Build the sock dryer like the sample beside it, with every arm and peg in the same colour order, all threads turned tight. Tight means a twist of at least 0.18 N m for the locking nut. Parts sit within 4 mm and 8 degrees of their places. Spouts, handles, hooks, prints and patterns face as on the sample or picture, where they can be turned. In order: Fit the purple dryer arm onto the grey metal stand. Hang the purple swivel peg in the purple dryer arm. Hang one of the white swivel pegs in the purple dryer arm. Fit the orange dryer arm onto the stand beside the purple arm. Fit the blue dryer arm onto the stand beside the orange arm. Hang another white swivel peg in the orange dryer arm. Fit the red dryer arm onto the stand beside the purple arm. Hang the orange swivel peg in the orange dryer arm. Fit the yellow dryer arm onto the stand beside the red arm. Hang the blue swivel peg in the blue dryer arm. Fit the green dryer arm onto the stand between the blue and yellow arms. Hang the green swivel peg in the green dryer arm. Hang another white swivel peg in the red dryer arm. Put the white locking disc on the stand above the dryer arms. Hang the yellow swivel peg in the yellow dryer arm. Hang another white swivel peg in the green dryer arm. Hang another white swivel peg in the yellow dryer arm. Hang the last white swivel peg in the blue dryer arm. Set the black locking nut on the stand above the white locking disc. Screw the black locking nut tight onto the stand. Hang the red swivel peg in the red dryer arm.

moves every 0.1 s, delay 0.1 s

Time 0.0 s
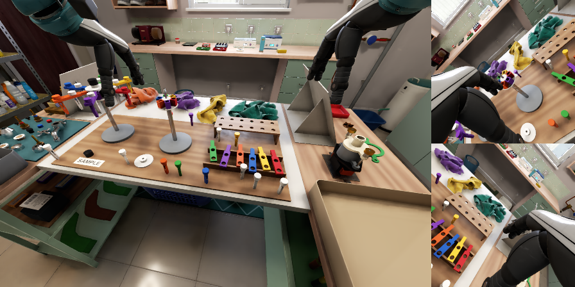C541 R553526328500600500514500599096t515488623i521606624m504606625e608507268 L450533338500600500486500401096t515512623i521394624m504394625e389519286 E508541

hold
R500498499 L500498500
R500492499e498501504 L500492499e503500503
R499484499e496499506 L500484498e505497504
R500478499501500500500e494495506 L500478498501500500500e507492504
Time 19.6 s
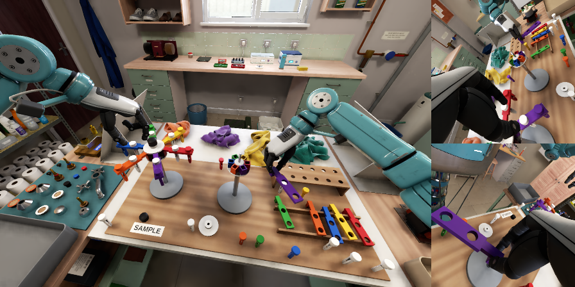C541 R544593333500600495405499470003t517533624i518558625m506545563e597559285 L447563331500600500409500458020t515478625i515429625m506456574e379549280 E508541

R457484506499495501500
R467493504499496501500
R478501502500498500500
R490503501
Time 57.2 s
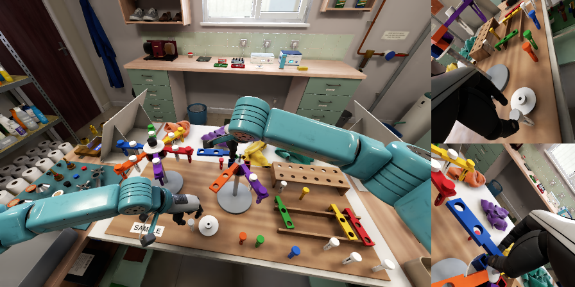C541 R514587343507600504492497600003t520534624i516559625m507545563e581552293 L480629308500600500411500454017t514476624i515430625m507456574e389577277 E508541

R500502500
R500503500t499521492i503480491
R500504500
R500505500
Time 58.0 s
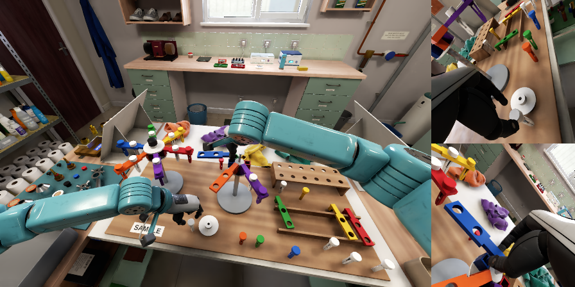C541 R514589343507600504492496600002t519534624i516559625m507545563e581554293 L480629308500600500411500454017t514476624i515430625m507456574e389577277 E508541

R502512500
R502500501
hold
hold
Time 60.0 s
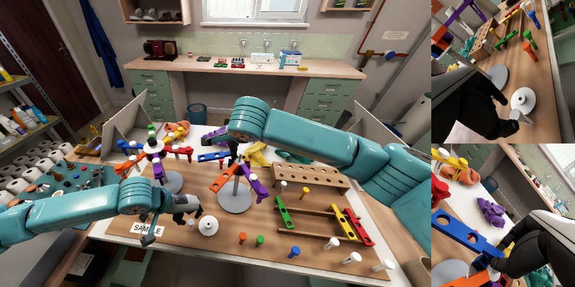C541 R514587343505600504499496600002t514534624i517559625m507545563e581553293 L480629308500600500411499454017t514476624i515430625m507456574e389577277 E508541

R500500500500505503500
R500501500501505503500
R500501500501504502500t505520492
R499500500500504502500
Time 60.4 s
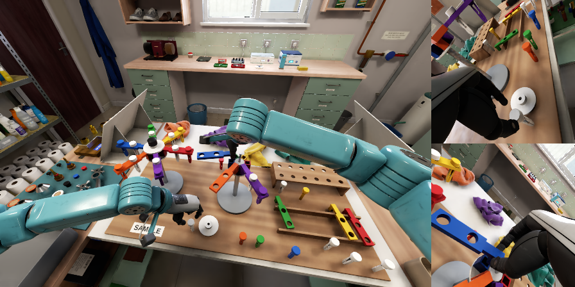C541 R514587343501600504507495600002t514534624i517559625m507545563e580555293 L480629308500600500411499454017t514476624i515430625m507456574e389577277 E508541

R499500501500505502500
R500501500500505502500
R500501500501505502500
R500500500501505503500
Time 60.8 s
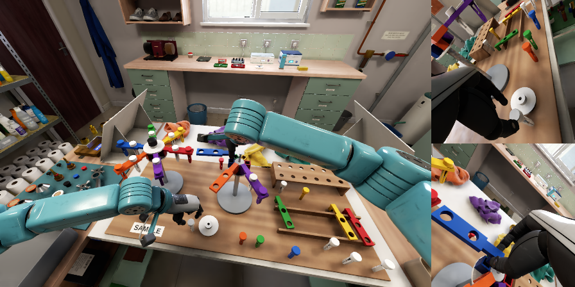C541 R514587343499600505514496599002t516534624i517559625m507545563e579555293 L480629308500600500411500454017t514476624i515430625m507456574e389577277 E508541

R500500500500505503500
R500501500500504502500
hold
hold
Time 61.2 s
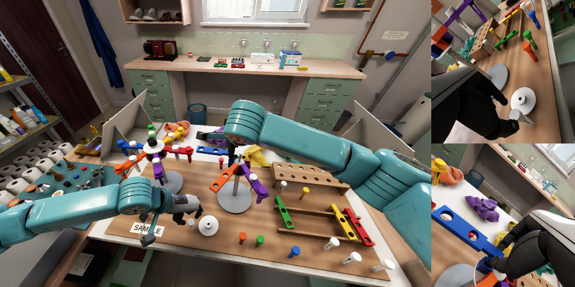C541 R513587343495600506521496598002t516534624i517559625m507545563e579557293 L480629308500600500411500454017t514476624i515430625m507456574e389577277 E508541

R500501500
R500502500
R500504500
R500505500
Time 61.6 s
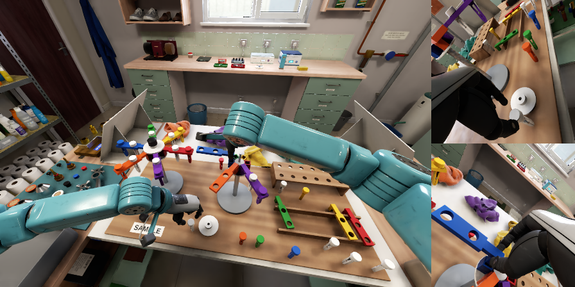C541 R513588343495600506521495598002t516534624i517559625m507545563e578557293 L480629308500600500411500454017t514476624i515430625m507456574e389577277 E508541

R500505500
R500507500
R501509500
R501511500
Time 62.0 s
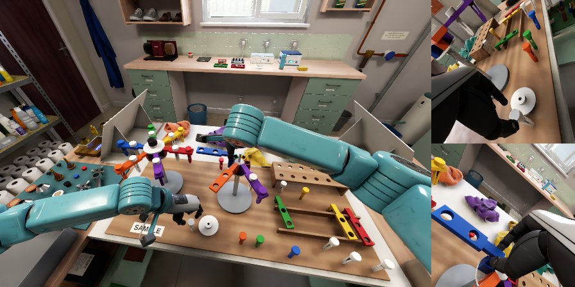C541 R513589344495600506521495598002t516534623i517559625m507545563e579558293 L480629308500600500411500454017t514476624i515430625m507456574e389577277 E508541

R500500501
Rt501520493i502479492
hold
hold
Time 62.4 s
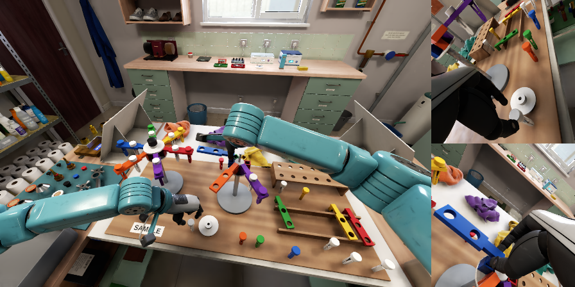C541 R513589344495600506521496598003t515534624i516559625m507545563e578557293 L480629308500600499411499454017t514476624i515430625m507456574e389577277 E508541

hold
hold
R500501500t503524491i504477490
R500502500t504525490i505475489
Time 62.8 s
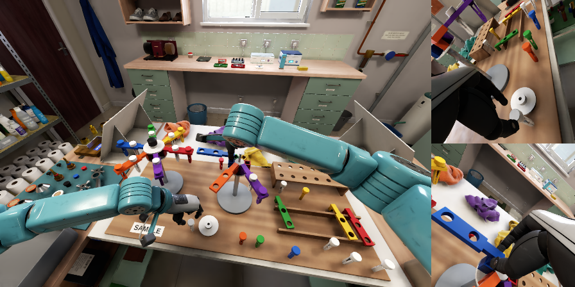C541 R513589344495600506521496598003t515534624i516559625m507545563e578558293 L480629308500600500411500454017t514476624i515430625m507456574e389577277 E508541

R500504500t504526490i504475488
R500506500
R500506500
R500506501
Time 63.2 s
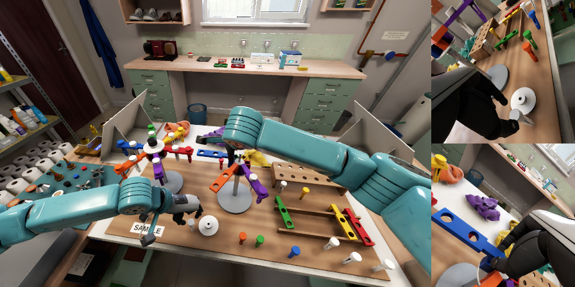C541 R513590343495600506521495598002t515534624i516558625m507545563e578558293 L480629308500600500411500454017t514476624i515430625m507456574e389577277 E508541

R500506501
R500506500
R500506500
hold
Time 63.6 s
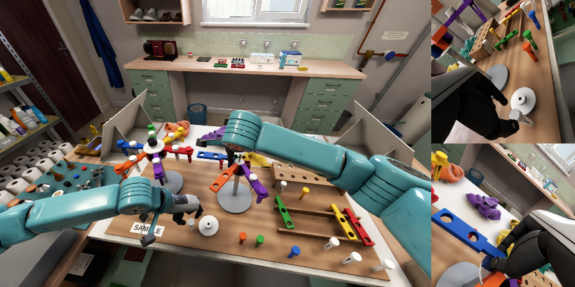C541 R513592343495600506521495598003t515534624i516558625m507545563e578560292 L480629308500600500411500454017t514476624i515430625m507456574e389577277 E508541

R500502501
hold
hold
Rt502519494i503482493
Rt501506498i501495498
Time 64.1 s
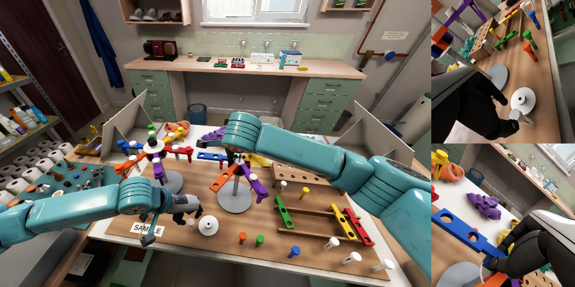C541 R513593344495600506521495598003t515534624i516558625m507545563e578560292 L480629308500600500411500454017t514476624i515430625m507456574e389577277 E508541

Rt500499500i500501500
Rt500499500i500501500
Rt500499500i500502500
Rt500498500
Rt500497500i499504500
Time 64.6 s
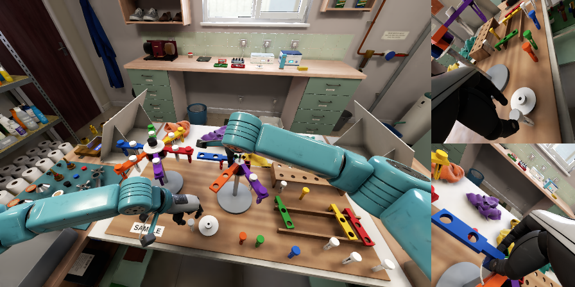C541 R513593344495600506521495598007t514531624i516561625m507545563e578560292 L480629308500600500411500454017t514476624i515430625m507456574e389577277 E508541

Rt501497500
Rm500500502
Rm500498504
R500499500t500501500i500501500m500499507
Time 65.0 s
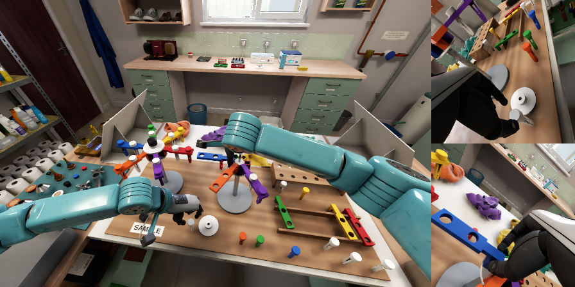C541 R513593344495600506521495598012t515528624i515564625m507545564e578560292 L480629308500600500411500454017t514476624i515430625m507456574e389577277 E508541

R500496500500501500500m500500504
R499492499501503499500m500500503
R497490496502508497500m500500502
R496491493502513496500e483487507
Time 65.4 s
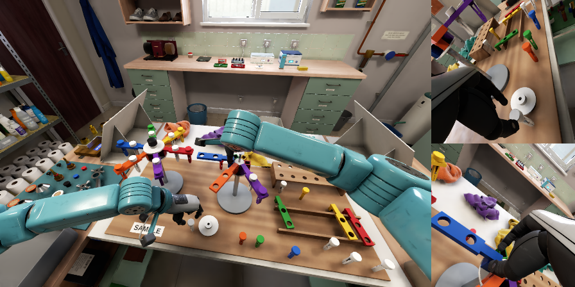C541 R513591343497600507525494597011t515529624i515565625m507543569e578559292 L480629308500600500411499454017t514476624i515430625m507456574e389577277 E508541

R495494490503516495500m500500502e481483508
R495498489504516495500m500500502e479483507
R495502492504515496500m500500502e479487505
R497504495503513497500m499500502e483490503
